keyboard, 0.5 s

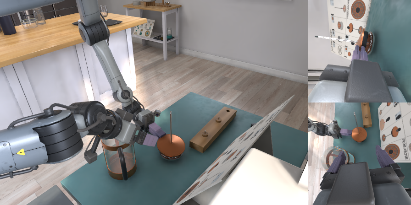R -68 422 507, 43 71 57, 80 0 -60, 94. L -4 584 688, 61 10 -79, -6 100 7, 5. Base. Camera 636, -3 53 85, 100 6 0

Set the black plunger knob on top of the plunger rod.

L> a6 r3 w8 z15
